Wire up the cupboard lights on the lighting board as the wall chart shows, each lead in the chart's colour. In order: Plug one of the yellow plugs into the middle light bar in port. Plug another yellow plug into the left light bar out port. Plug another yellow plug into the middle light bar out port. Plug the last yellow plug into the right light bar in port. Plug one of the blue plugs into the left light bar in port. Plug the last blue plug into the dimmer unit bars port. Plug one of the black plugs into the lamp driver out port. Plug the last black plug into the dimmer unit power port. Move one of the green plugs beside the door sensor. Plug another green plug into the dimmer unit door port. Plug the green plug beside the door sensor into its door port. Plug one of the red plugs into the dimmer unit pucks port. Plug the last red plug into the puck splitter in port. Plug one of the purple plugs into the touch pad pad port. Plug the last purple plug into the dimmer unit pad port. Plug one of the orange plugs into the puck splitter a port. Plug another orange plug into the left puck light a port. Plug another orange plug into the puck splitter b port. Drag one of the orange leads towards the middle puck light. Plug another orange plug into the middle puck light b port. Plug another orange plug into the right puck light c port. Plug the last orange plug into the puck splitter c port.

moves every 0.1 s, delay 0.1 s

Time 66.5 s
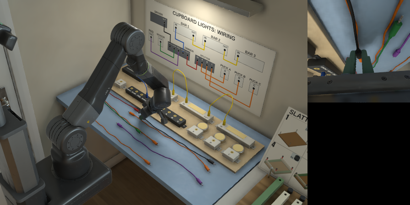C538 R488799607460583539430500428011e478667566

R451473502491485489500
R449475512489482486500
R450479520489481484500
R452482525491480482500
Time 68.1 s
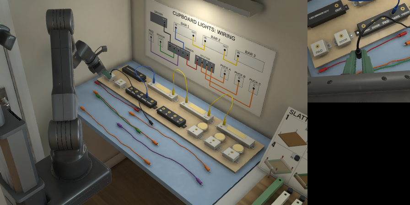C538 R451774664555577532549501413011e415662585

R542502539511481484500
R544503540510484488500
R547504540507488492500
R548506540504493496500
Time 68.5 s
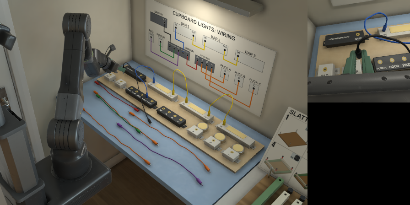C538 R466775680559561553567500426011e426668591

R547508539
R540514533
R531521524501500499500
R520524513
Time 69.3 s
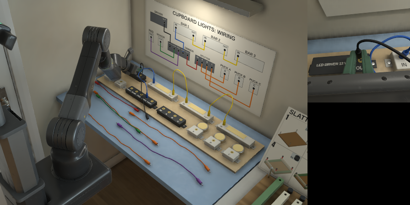C538 R486789699558558557570500429011e442689604

R501499498
hold
hold
R501501499499500501500
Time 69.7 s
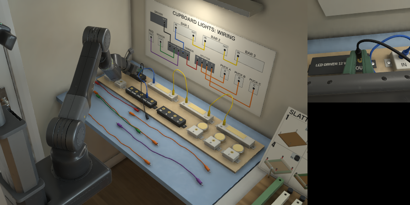C538 R486789699558558557570500429011e443689604

R501503499498500502500
R501503499
R500503498
R500503498
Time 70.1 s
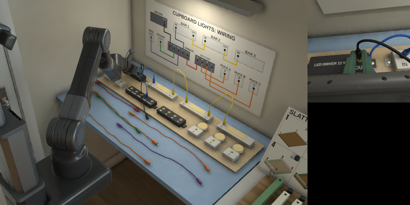C538 R487791699557560556570500429011e442690604

R500503499
R500504499
R500506499
R500508499
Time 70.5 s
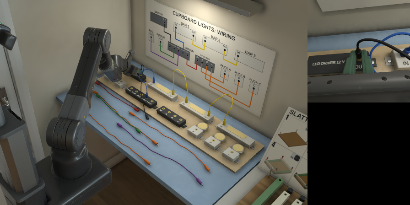C538 R486793699557560556570500429011e443691605

R500510499
R500510498
R500513499
R500512499
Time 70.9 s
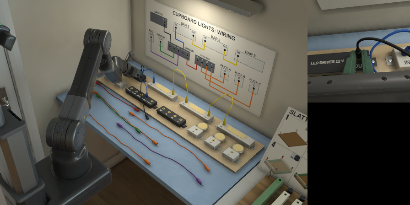C538 R486794699558559557570500429011e443693606

R501510499
hold
hold
R500504499
R500501499498500501513
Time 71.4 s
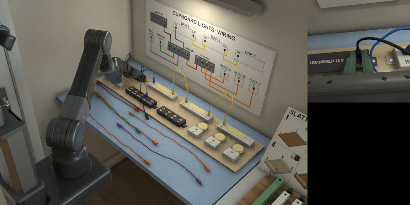C538 R486795699558559557570500429011e444694606

R500500499
hold
R501499498500500501500
R499496496
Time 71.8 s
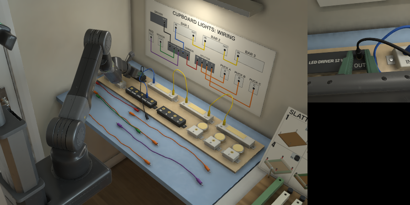C538 R487796700557560556570500429024e443694606

R491488490
R481480481
R470478470
R463480462
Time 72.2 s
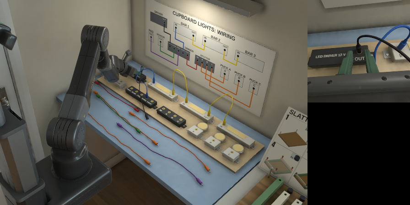C538 R481790694557560556570500429024e441688603

R458484457
R458486456498499499500
R461489456490496493500
R467491456481492486500
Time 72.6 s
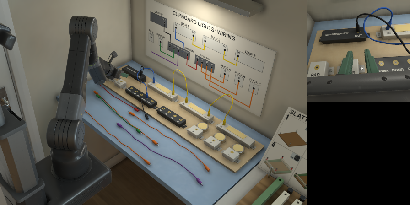C538 R463783676557560556571497430024e432673595

R475495459475491482500
R485498461473491482500
R497502463471493483500
R507505465469496484497
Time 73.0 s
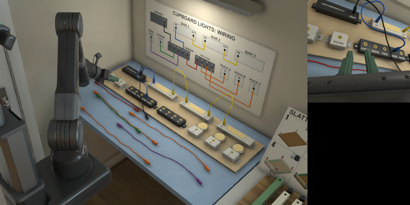C538 R454781659566562542574456448024e419667590

R514507468468498487500
R517507471467499490500
R520506472466500494500
R520506473466501498500
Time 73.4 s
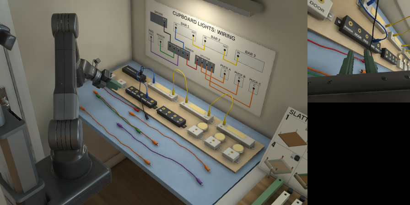C538 R460784646576563515565426480021e415668591

R521506473466502502500
R522506474467503507500
R524506475469503513500
R524507476471504518500
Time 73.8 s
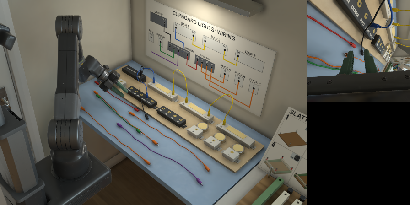C538 R469787635572567481569429515021e417672595

R525508477475505522500
R527509479479505525500
R530511481484504528500
R532512484488504528500
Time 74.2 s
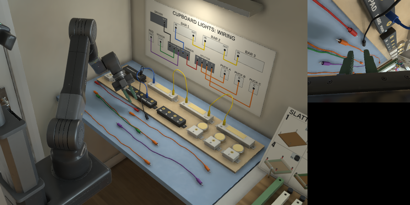C538 R481791626545575452589465529021e430677598

R530512488493504524500
R525511492497503519500
R514506495500502510500
R505501497500501503500
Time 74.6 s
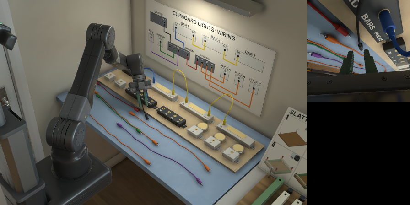C538 R493796622516581443596499526021e448684599

hold
hold
R503504490499496499496
R506508481498492499500
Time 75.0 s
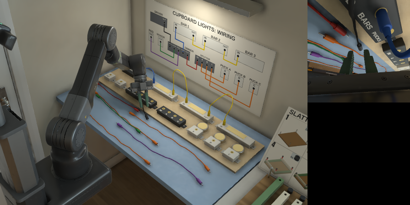C538 R493796622516581443596500526021e449684599

R507511480498493499500
R506512483498495499500
R504512488499497500500
R502509493
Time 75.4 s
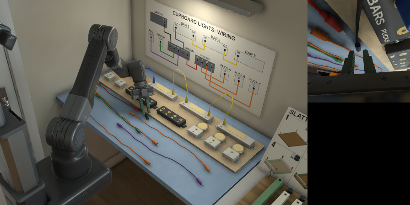C538 R496801614522579442594500535017e450684599

R499505496
R498502498
R498501498
R499502498
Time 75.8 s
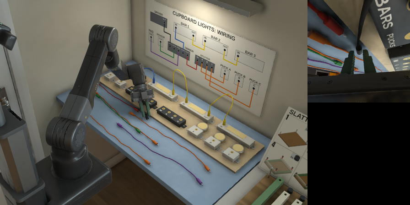C538 R496803613522579442593500536017e451685599

R499503499
R500502499
R500501499
R500500499500500500483
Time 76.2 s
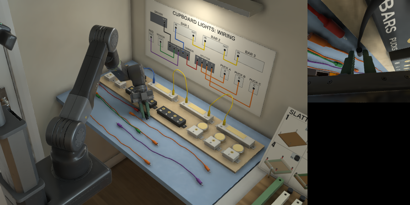C538 R496805613522579442593500536017e451686600

hold
hold
hold
hold
